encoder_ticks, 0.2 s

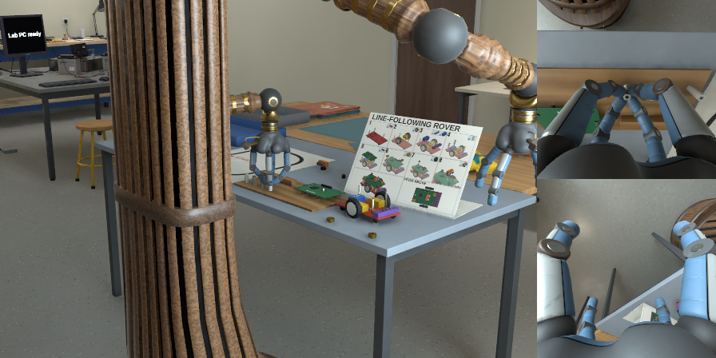R joints 90 70 -108 94 68 -75 -80, 513 -631 968, 0 0 -100, 0 100 0, 195, tips 0 -110 179, 109 0 179, 0 109 179, -109 0 179. L joints -65 -24 46 111 17 -93 -22, 431 248 823, 0 0 -100, -71 70 0, 11, tips 0 17 176, 15 0 175, 0 -14 174, -15 0 174. Torso joints 563. Base. Camera -1030 -1512 1467, 61 74 -27, 77 -64 -1
3078,2843,824,3117,2821,1195,1133,195,0,-110,179,109,0,179,0,109,179,-109,0,179,1308,1769,2573,3311,2245,991,1797,11,0,17,176,15,0,175,0,-14,174,-15,0,174,563,0,0,2048

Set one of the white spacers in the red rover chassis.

3077,2843,824,3117,2821,1195,1133,195,0,-110,179,109,0,179,0,109,179,-109,0,179,1309,1769,2572,3309,2245,993,1797,31,0,24,180,26,0,180,0,-25,180,-26,0,180,562,0,0,2048
